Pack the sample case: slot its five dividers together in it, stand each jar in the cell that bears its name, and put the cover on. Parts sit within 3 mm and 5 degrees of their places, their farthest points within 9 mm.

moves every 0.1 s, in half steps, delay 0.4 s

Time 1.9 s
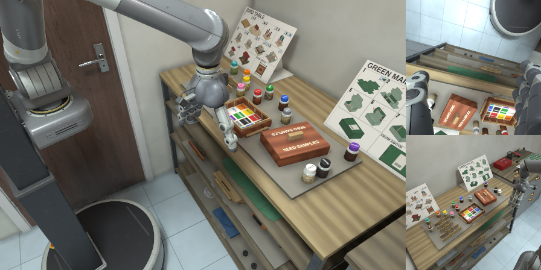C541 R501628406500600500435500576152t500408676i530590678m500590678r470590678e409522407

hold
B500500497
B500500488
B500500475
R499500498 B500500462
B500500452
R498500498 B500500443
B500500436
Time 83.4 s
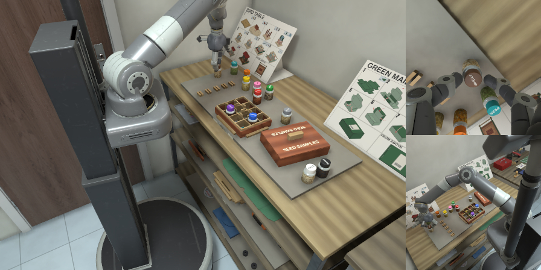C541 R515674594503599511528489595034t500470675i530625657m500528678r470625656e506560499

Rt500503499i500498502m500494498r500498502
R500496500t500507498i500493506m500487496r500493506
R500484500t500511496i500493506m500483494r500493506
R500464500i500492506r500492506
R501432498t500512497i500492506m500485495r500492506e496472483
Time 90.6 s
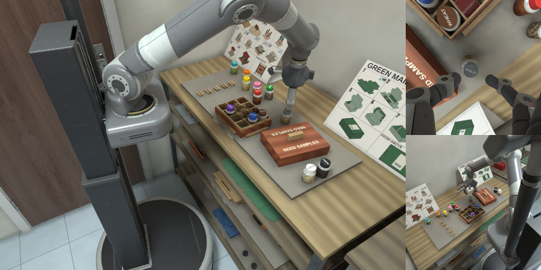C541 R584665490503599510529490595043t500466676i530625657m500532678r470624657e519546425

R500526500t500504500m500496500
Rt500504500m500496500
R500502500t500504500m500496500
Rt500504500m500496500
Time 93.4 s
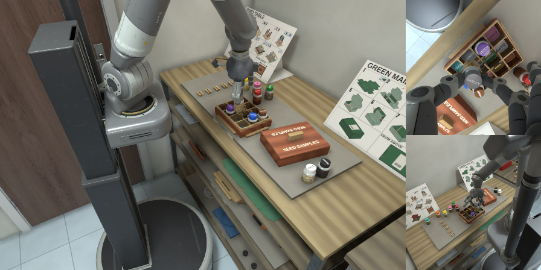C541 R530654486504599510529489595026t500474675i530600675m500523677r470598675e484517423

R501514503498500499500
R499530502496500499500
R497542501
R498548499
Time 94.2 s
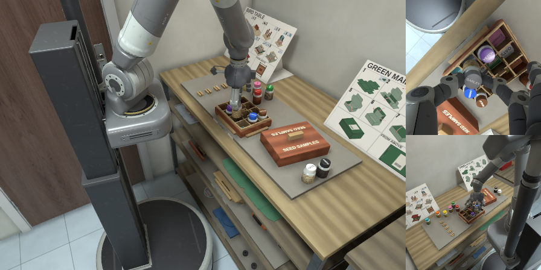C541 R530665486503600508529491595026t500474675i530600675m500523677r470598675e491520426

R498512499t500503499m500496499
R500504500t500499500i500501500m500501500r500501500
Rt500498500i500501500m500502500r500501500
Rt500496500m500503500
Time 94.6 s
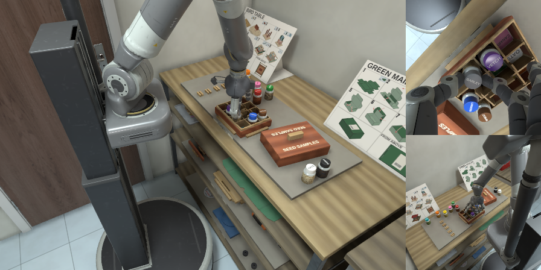C541 R530672486503600509529491595026t500474675i530599675m500523677r470597676e498524429

Rt500496500m500504500
Rt500494500i500512493m500506500r500513492
Rt500496500i500514491r500519488
Ri500512492r500520487
R500498500i500513490r500514490
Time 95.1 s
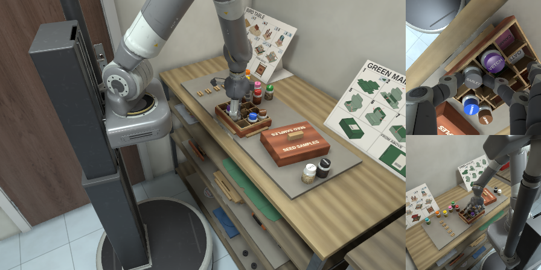C541 R530673486504600508529491595033t500470675i530600675m500527678r470598675e498524430

R500484500i500514489m500501500r500509493
R501466503e481488484
R515454517500494500500i500505496r500503497e485492483
R532454534500488500500i500502498e501502492
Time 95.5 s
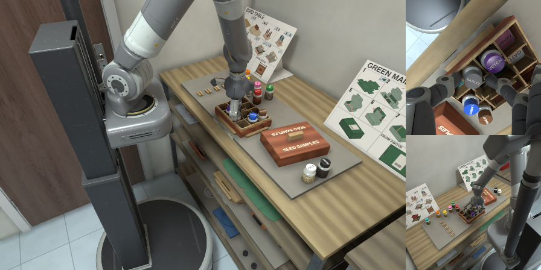C541 R530672486504600509529491595042t500466675i530612667m500531678r470619662e498524429

R551470556500484500500i500501499e533522504
R565490575499480502500i500502498r500501499e559542519
R569502581501478503500e568552529
R569502581502476501500e564552534
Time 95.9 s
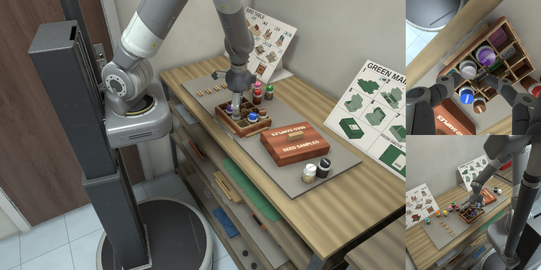C541 R533663490504600509524491597042t500466675i530623659m500532678r470624658e495522427

R570498579501476498500i500503497e558552538
R570500579501476498500
R569500581503478499500
R568500578503478499500
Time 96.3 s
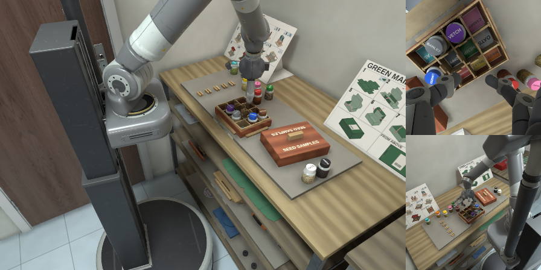C541 R548662507500600509508491599042t500466675i530622659m500532678r470624657e509533432

R567500576503478499500i500504496
R564500572501478498500
R546506552501484498500
R525512529501492498500
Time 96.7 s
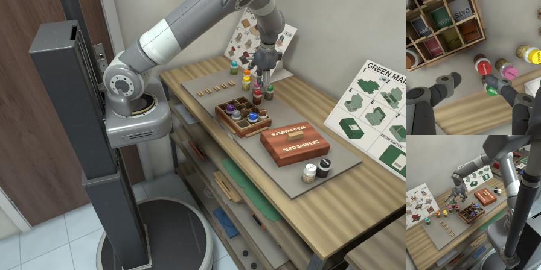C541 R565662527498599510487490599042t500466675i530622659m500532678r470625657e521546443

R511508511
hold
hold
hold
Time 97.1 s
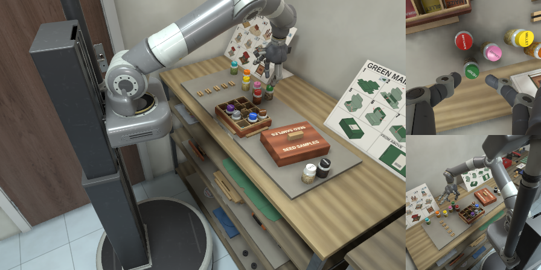C541 R574664537497599509478490597042t500466675i530622659m500532678r470625657e526556454

R499508497
R499520497
R499532497502500501500
R499538497t500503500i500503498m500496500e513524494
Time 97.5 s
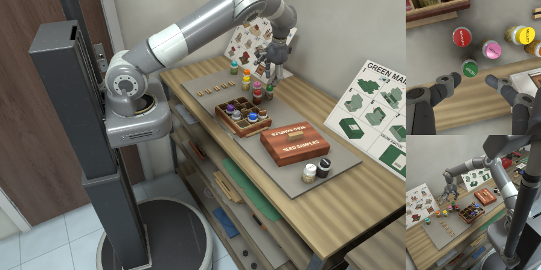C541 R574664537498599510478490597042t500466675i530622659m500532678r470625657e526556454

R501534498t500504500
R500524500m500496500
R500512500t500504500m500496500
Rt500504500m500496500
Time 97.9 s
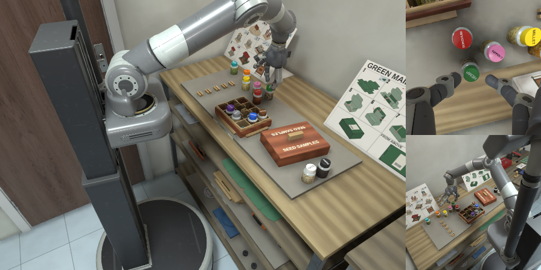C541 R574670537497599511477489597041t500467675i530623659m500531678r470625657e528560454

Rt500504500m500496500
Rt500504500m500496500
Rt500499500m500499500
Rt500503499i500498502m500493498r500498502
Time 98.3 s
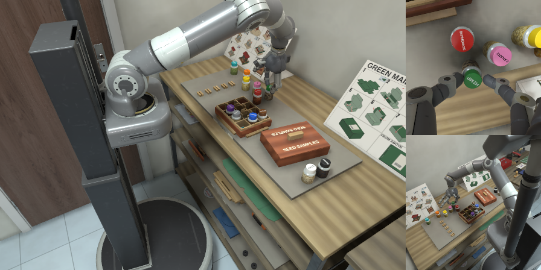C541 R574674537497599511478489597031t500471675i530624657m500526678r470625657e529562454

R500498500t500508497i500493506m500487495r500493506
R500484500t500511497i500493506m500483494r500493506
R500464500t500511497i500492506m500485495r500492506
R498436499t500511497i500492506m500485495r500492506
R495416496500498500500i500492506r500492506
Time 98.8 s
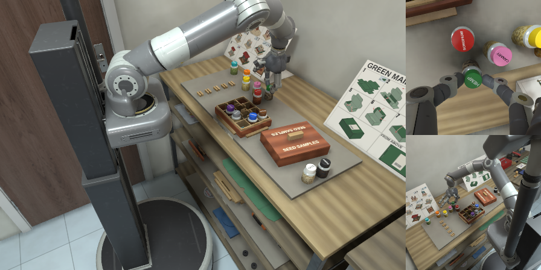C541 R574674536497599511478489597027t500473675i530622659m500523677r470622659e529562454

R484416485500488500500i500492505r500492505
R469432471500476500500i500492505r500492505
R447460454500460500500i500492505r500492505e480460447
R432486439498446499500i500492505r500492505e480466436
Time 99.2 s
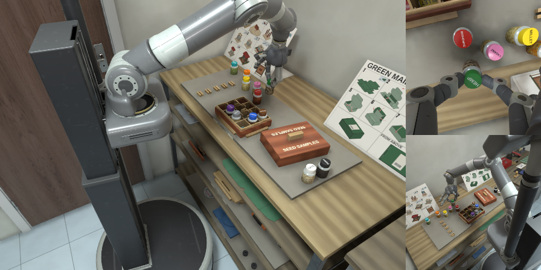C541 R574661536498599511477489597026t500474675i530613667m500523677r470613667e525554452

R426500432499442502500i500492504r500492504
R425502434499440502500
R423502433499440502500
R423500433499440502500i500496501r500496501
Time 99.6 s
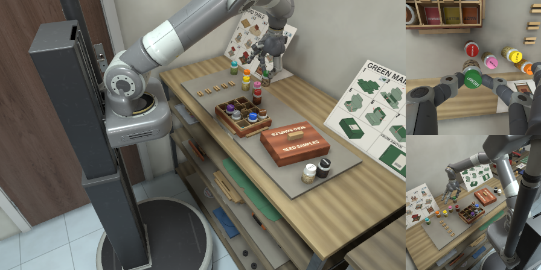C541 R561651525495599509445490583026t500474675i530602673m500523677r470602673e520544441

R425500434499442502500
R431504441497448501500e474484451
R455512461497464501500e488496470
R478520480499482502500
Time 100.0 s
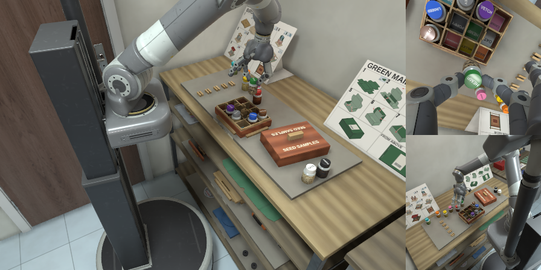C541 R546651512492599507417490554026t500474675i530596675m500523677r470596675e513537428

R493514495
R498504499
hold
hold
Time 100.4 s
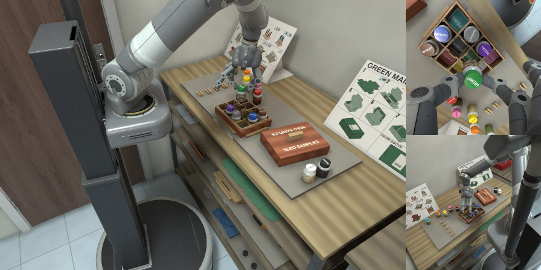C541 R535654502490599504405490529026t500474675i530594676m500523677r470594676e509535421

R500516500
R498532499498500499500
R500542500
R499546502
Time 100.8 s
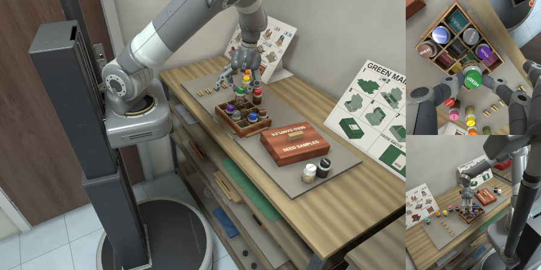C541 R535655502490599504405490529026t500474675i530594676m500523677r470594676e509536421

R500550500501500498500
R501550498
R500540500
R500526500t500508498m500489497
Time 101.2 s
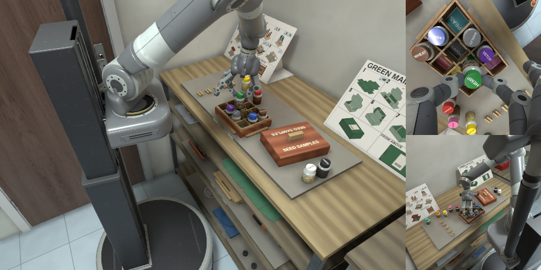C541 R535665502490600503405490529026t500474675i530594676m500523677r470594676e514539423

R500512500t500503499m500496499
Rt500499500m500501500
R498502499t500498500m500502500
Rt500496500m500503500
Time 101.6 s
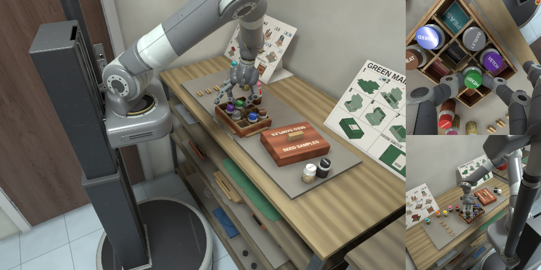C541 R535672502491600503405491529026t500474675i530594676m500523677r470594676e517543425

Rt500495500m500504500
R500500500t500493500i500514493m500506500r500514493
Rt500493500i500517491r500517491
Rt500497500i500521488r500521488
R500496500i500514490r500515490
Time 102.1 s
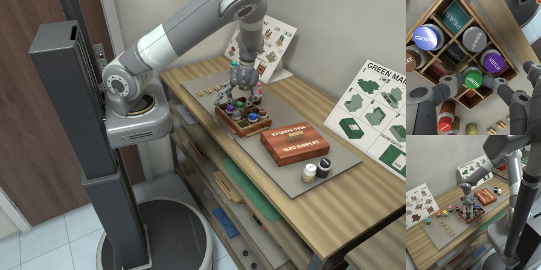C541 R535673502491600503405491529033t500470675i530594676m500527678r470594676e517544425

R500482500i500512491r500512491
R501466496i500509493r500508493e486486486
R511456477500512500500i500506496r500506495e475478471
R525454452500526500500i500503498e465470458
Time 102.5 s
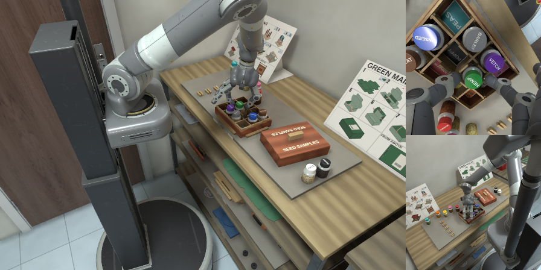C541 R535673502491600503405491529043t500465675i530613666m500531678r470614666e517543425

R537472428500540500500e464476449
R545492412500550500500
R550500406502552501500
R551500404502552501500
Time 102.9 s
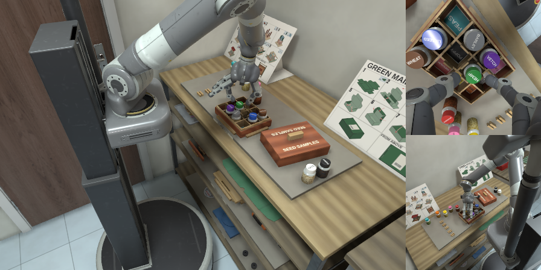C541 R538663497492600504408491538043t500465675i530625657m500531678r470624657e512538419

R549500403500554500500
R548500405499554502500e475498460
R550500406499554502500e479502462
R551502404498552499500e481502467
